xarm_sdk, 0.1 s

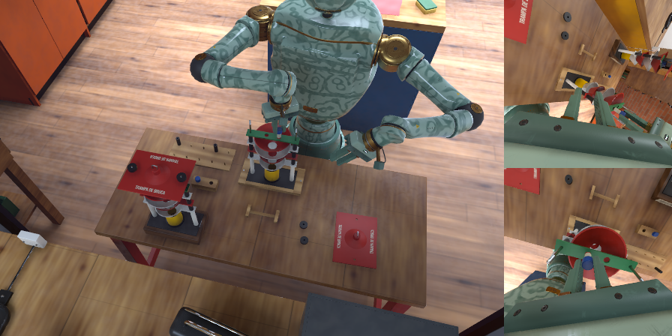R 413 -41 310, 0 0 -100, 62 -78 0, 19. L 445 172 281, 25 -64 -73, 26 -68 69, 24. Base. Camera 1258 235 1365, -52 -24 -82, -38 93 -3
right.set_servo_cartesian([413.4, -41.3, 310.4, -179.9, 0.2, 38.6])
right.set_gripper_position(151)
left.set_servo_cartesian([445.4, 171.9, 280.8, 136.6, 0.1, 21.1])
left.set_gripper_position(186)
base.move(0.0, 0.0, 0.0)

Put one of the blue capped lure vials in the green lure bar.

right.set_servo_cartesian([413.9, -41.1, 303.5, -179.8, 0.2, 38.6])
right.set_gripper_position(113)
left.set_servo_cartesian([445.3, 171.8, 280.9, 136.6, 0.0, 21.1])
base.move(0.1, 0.2, 0.0)
